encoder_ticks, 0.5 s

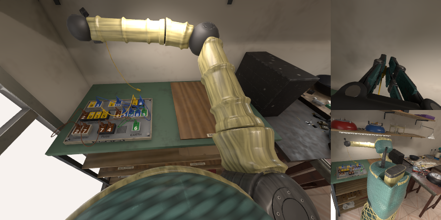R joints 111 20 85 90 35 89 87, 947 5 376, 92 -30 -26, -31 -95 0, 11. Torso joints 495. Base. Head -22 46. Camera 125 -30 525, 64 -26 -72, -38 -93 0
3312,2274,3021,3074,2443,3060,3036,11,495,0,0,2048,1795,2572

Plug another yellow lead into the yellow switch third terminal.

3246,2249,3103,3004,2712,3106,2966,0,495,0,0,2048,1797,2572
